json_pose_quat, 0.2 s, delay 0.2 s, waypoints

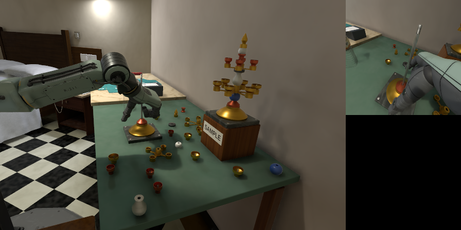R 441 214 78, -19 38 -90, 91 42 -2, 82, tips 20 -12 148, 20 125 148, 8 53 89, -14 48 79. Base. Camera 493 -496 366, 9 93 -37, 100 -8 5
{"arm": {"position": [0.441, 0.214, 0.078], "rotation": [0.188, -0.527, -0.821, -0.112], "gripper": 0.082, "thumb": [0.020, -0.012, 0.148], "index": [0.020, 0.125, 0.148], "middle": [0.008, 0.053, 0.089], "ring": [-0.014, 0.048, 0.079]}, "base": [0.000, 0.000, 0.000]}

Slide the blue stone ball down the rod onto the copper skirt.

{"arm": {"position": [0.448, 0.206, 0.084], "gripper": 0.070, "thumb": [0.020, -0.003, 0.149], "index": [0.020, 0.119, 0.149]}}
